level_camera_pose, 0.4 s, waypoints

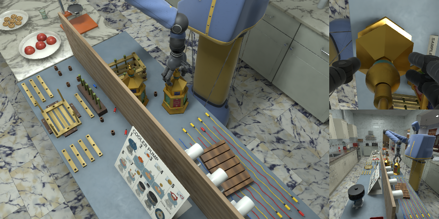R 62 1148 988, 1 100 0, -82 1 -58, 73, tips 0 -49 176, 15 47 178, -15 47 178. Base. Camera 2202, 0 83 56, 100 0 0
R515787497501600500418501442073t500500500i500500500m500500500 B500500500

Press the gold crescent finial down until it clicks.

R515789497501600500418501442073i500501500
